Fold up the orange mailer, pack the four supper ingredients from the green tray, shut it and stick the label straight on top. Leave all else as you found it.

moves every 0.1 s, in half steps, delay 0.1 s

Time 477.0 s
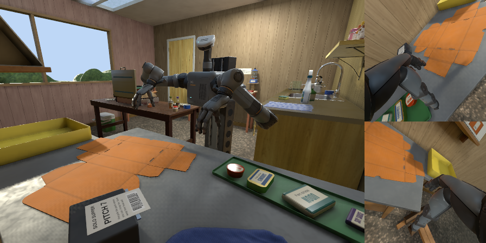C516 R442547503500600499420499440096t517487622i529606624m506607625r482607621e430515601 L527552412500600500580500560096t517513622i529394623m506393625r482393621e611557462

hold
R500496500 L500496500
R500488500e500488500 L500488500e500488500
R500476500e500476500 L500476500e501476502
R501466502e500464500 L501466502e501464502
R501458502e500458500 L501456502e499458498
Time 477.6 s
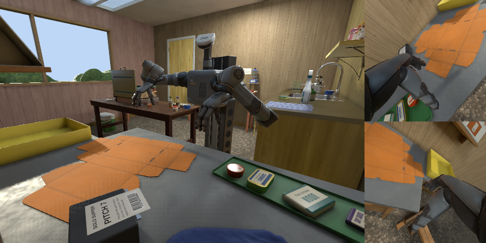C516 R441543503500600499420499440096t517487622i529606624m506607625r482607621e430512601 L527548412500600500580500560096t517513622i529394623m506393625r482393621e610554462

R500448500e499454498 L500448500e497454495
R500448500e499454498 L500448500e497454495
R500456500e500458500 L500456500e499458498
R500460500e500460500 L500460500e500460500
R500458500e500458500 L500458500e500458500
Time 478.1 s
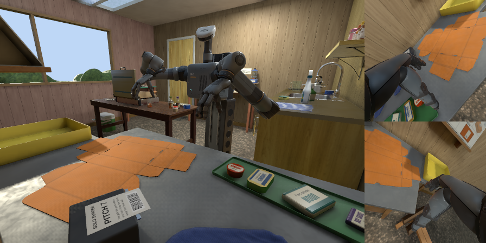C516 R442529503500600499420499440096t517487622i529606624m506607625r482607621e430498601 L527534412500600500580500560096t517513622i529394623m506393625r482393621e610540461

R500456500e500458500 L500456500e500458500
R500460500e500458500 L500460500e501458502
R500462500e500460500 L500462500e501460502
R500458500e500458500 L500460500e500458500
R500458500e500458500 L500458500e500460500
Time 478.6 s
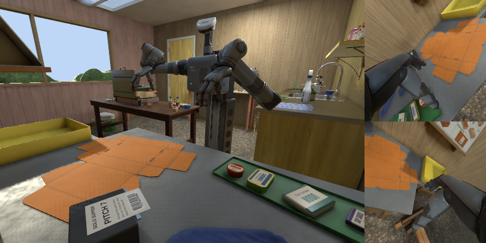C516 R442519503500600499420499440096t517487622i529606624m506607625r482607621e430489601 L527524412500600500580500560096t517513622i529394623m506393625r482393621e610531461

R500460500e500460500 L500458500e500460500
R500460500e500460500 L501458502e500460500
R500462500e500462500 L501462502e501460502
R500460500e500460500 L500460500e500460500
R501458502e500460500 L498460501e500460500
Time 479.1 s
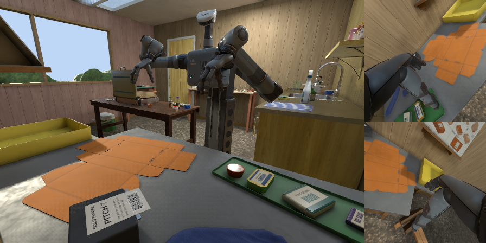C516 R441508503500600499420499440096t517487622i529606624m506607625r482607621e430478601 L527513412500600500580500560096t517513622i529394623m506393625r482393621e610520461

R500462500e501460502 L500464500e501462502
R500472500e501464502 L500472500e504464507
R500484500e501478502 L500484500e501476506
hold
hold
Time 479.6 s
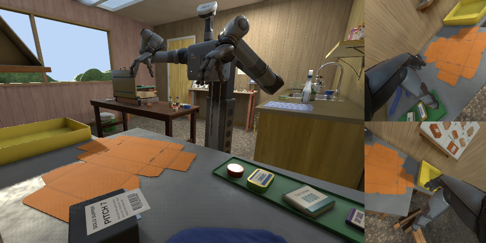C516 R442501503500600499420499440096t517487622i529606623m506607625r482607621e430469601 L527506412500600500580500560096t517513622i529394623m506393625r482393621e611511462

hold
hold
hold
hold
R504502500498500497500
R513506494494502490500
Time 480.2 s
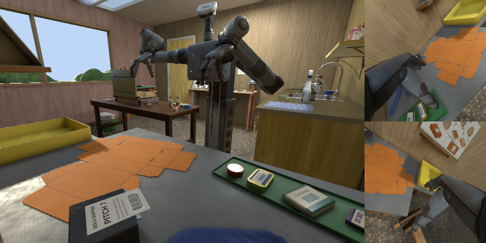C516 R442501503501600498420500440096t517487622i529606623m506607625r482607621e430469601 L527506412500600500580500560096t517513622i529394623m506393625r482393621e611511462

R524510490490502480500e502506503
R535512485486504471500e501510506
R547514480481508462500e503520505
R558512476478510453500e504528510
R566506473476514442500e505528511
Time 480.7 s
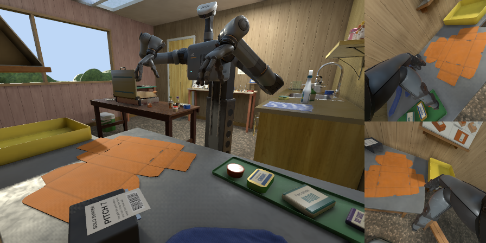C516 R452504498525596486419513443096t517487622i529606623m506607625r482607621e430472602 L527506412500600500580500560096t517513622i529394623m506393625r482393621e611511462

R569496471474520432500e507532515
R571484470474526420500e509538518
R567468468474532410500e510540520
R554452466475540400500e512542523
R534436467478546389500e517546527
